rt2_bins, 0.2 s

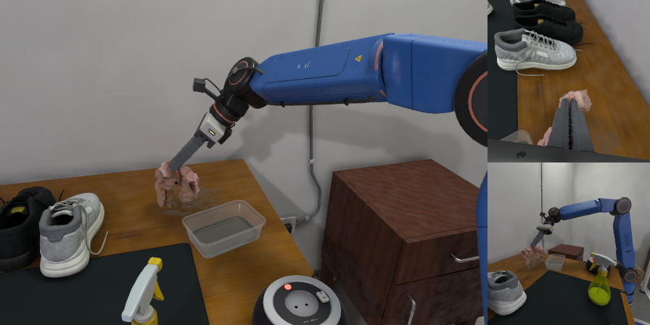R 711 -730 151, 63 -22 -75, -34 -94 -1, 3. Camera 772 84 562, -25 -86 -45, -96 27 1

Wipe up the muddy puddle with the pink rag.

0 165 135 124 128 128 128 245
